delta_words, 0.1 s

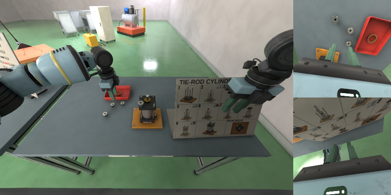R 311 284 225, -1 100 1, 100 1 -9, 30. L -180 371 390, 0 100 0, -1 0 100, 36. Base. Head 0 45. Camera 504, 0 71 71, 100 0 0

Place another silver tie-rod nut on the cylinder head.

R right 0 tipaway 0 L left 24 down 18 away 16 ccw 27 B500500500
